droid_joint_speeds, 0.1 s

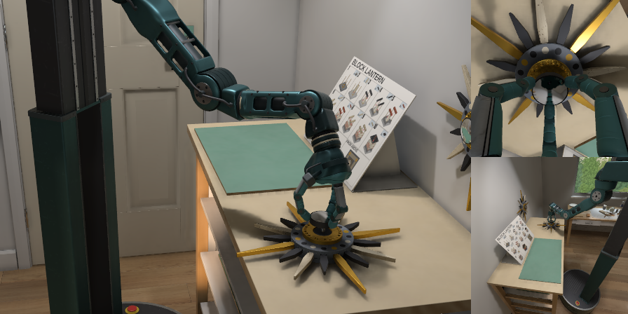R joints 11 42 58 -20 -66 -148, 642 -146 83, -1 0 -100, -76 65 0, 50, tips 0 -33 152, 30 17 152, -28 16 152. Torso joints 758. Base. Camera 929 -1386 742, -35 86 -39, 92 38 2

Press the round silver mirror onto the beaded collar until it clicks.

[0.00, 0.00, 0.00, 0.00, 0.00, 0.00, 0.76, 0.000, 0.000, 0.000, 0.000, 0.000, 0.000, 0.000, 0.000, 0.000, 0.000, 0.000, 0.000, 0.00]
